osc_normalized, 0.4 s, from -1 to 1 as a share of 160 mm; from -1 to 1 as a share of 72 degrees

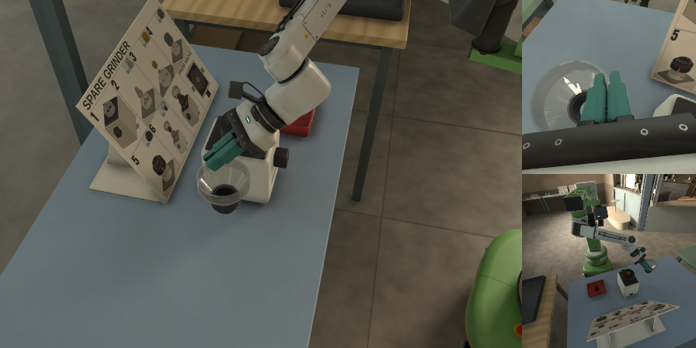R 830 512 213, 55 59 -59, 74 -68 0, 7. Camera 424 1096 981, 30 -58 -75, -89 -46 0

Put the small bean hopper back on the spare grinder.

[0.129, -0.449, 0.391, 0.004, 0.004, -0.068, 1.00]
